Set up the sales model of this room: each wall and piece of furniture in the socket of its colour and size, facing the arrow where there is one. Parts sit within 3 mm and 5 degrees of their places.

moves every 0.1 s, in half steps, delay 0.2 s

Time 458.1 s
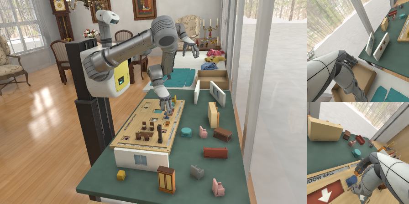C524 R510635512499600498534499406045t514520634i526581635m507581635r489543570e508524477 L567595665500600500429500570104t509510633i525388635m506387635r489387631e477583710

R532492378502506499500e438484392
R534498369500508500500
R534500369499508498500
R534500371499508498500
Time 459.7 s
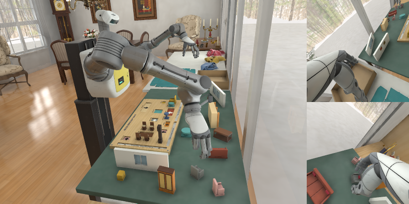C524 R540631407499600501513501401045t514520634i526581635m507581635r489543571e464536420 L567595665500600500429500570104t509510633i525388635m507387635r489387631e477583710

R527514409497506497500
R518520444
R508518474
R504508492
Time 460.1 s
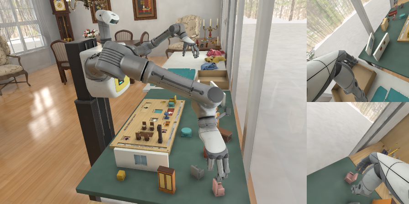C524 R546634385499600501509501400045t514520634i526581635m507581635r489543571e467543420 L567595665500600500429500570104t509510633i525388635m507387635r489387631e477583710

R500500500
hold
hold
hold
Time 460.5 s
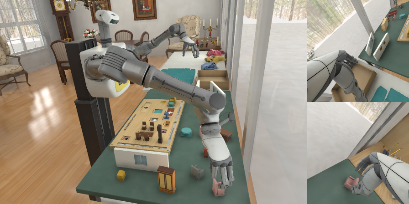C524 R547636383500600500509500400045t514520634i526581635m507581635r489543571e468544420 L567595665500600500429500570104t509510633i525388635m507387635r489387631e477583710

hold
R501498502
R501498504
hold
R498500501
hold
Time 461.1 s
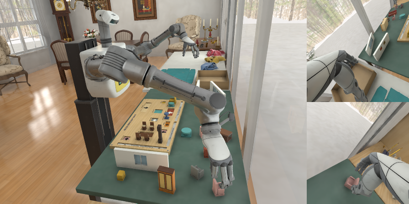C524 R548636383500600500509500400045t514520634i526581635m507581635r489543571e468544420 L567595665500600500429500570104t509510633i525388635m507387635r489387631e477583710

R497502499
R497508499
R498520501
R498536501
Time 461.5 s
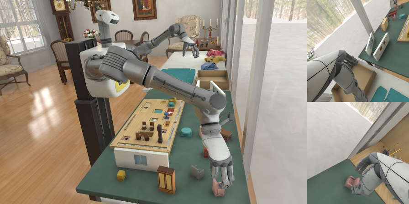C524 R548637383500600500509500400045t514520634i526581635m507581635r489543571e469545420 L567595665500600500429500570104t509510633i525388635m507387635r489387631e477583710

R497544499e521522506
R496536499500502500500
R496524501
R496512501
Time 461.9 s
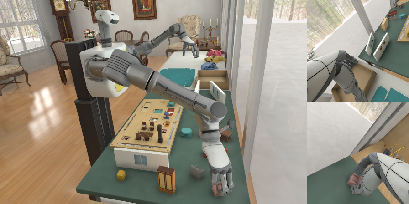C524 R548645383500600500508500400045t514520634i526581635m507581635r489543571e472549421 L567595665500600500429500570104t509510633i525388635m506387635r489387631e477583710

hold
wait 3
R497498499
R497496497
hold
